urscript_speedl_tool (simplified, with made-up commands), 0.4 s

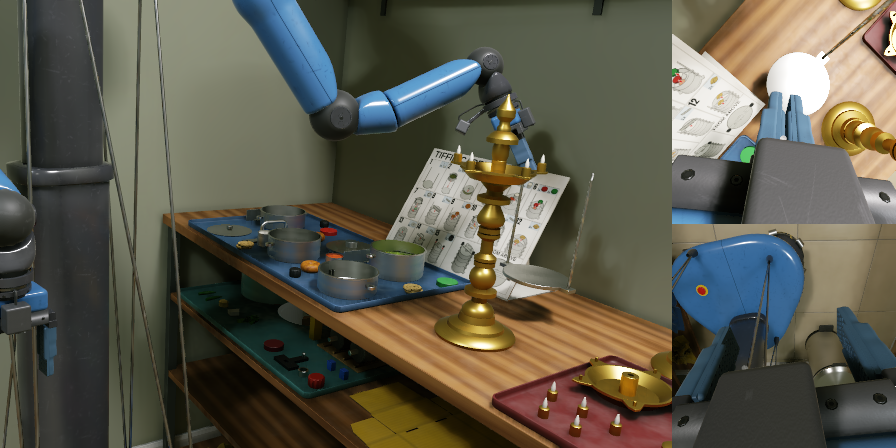R -416 457 838, -1 100 0, -70 -1 -72, 94. L 403 177 1312, 48 86 -18, -37 1 -93, 6. Base. Camera 1308, 2 24 97, 100 -8 0

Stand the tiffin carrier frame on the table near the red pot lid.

right: speedl(in_tool([0.000, 0.000, 0.000, 0.00, 0.00, 0.00]), a=5)
right: rq_move(0)
left: speedl(in_tool([-0.103, 0.007, -0.095, 0.00, 0.00, 0.00]), a=5)
left: rq_move(254)
set_base([0.000, 0.000, 0.000])
